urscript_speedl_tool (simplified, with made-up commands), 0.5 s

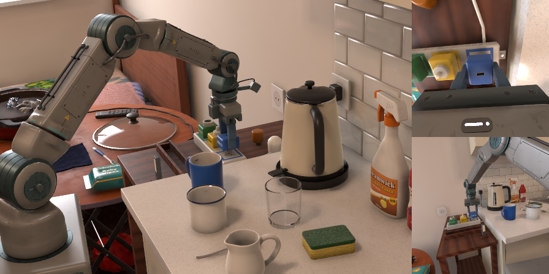R 5 757 1741, 0 100 1, 36 0 -93, 45. Camera 814, -3 39 92, 100 7 0

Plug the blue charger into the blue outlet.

speedl(in_tool([0.000, 0.001, 0.024, 0.00, 0.00, 0.00]), a=5)
rq_move(174)
